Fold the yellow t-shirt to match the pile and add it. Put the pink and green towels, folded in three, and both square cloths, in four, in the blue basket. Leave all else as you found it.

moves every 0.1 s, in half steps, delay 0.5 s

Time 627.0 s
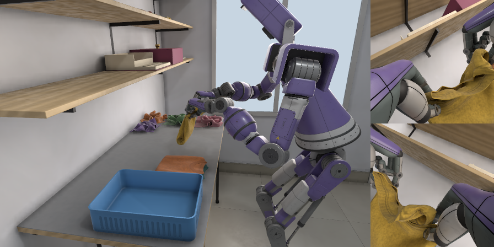C518 R507579567438577483426436480000t516535624i516555625m507545562r490544555e617569619 L501579536449576540560565452000t516463624i516445625m506455563r490457556e579597453

L501500503 B503534501
B503532501
B502528500
B502525500
B502520500
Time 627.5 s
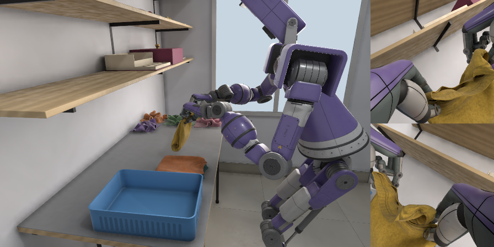C518 R502579548438577482426436480000t516535624i516555625m507545562r490544555e611569600 L495579516449576540560565453000t516463624i516445625m506455563r490457556e573597434

B502515501
B501510501
hold
hold
hold
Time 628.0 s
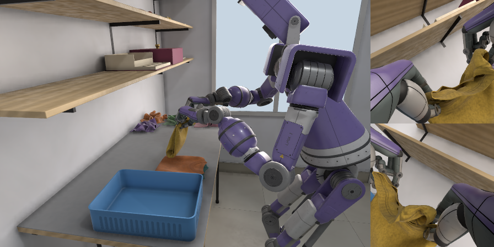C518 R497579533438577482426436480000t516535624i516555625m507545562r490544555e607569586 L491579501449576540560565453000t516463624i516445625m506455563r490457556e569597420

hold
hold
hold
hold
hold
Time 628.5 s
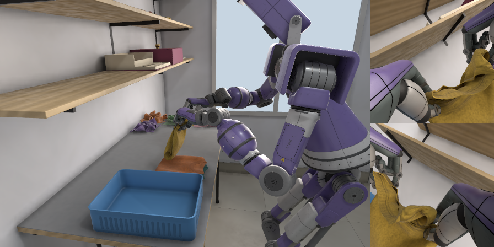C518 R496579529438577482426436480000t516535624i516555625m507545562r490544555e606569583 L490579497449576540560565453000t516463624i516445625m506455563r490457556e569597417

hold
hold
hold
R491502495 L492502493
R481506487 L481506487
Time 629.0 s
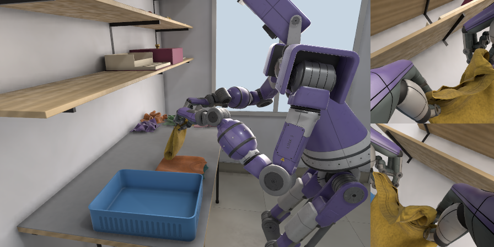C518 R496579529438577482426436480000t516535624i516555625m507545562r490544555e606569583 L489579498449576540560565453000t516463624i516445625m506455563r490457556e569597417

R473508480 L473508480
R470508477 L469508478
R469508474 L466508475
R468508476 L466508475500502500500
R468510476 L468510476
